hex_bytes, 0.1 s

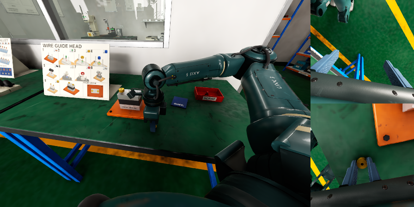R -6 327 282, 0 100 -1, 14 1 99, 23. L -452 104 -61, 0 100 0, -88 0 -47, 110. Base. Head -28 37. Camera 344, 0 60 80, 100 0 0

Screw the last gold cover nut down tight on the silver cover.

812815738800800800FFC800800800800800800000800800800800800
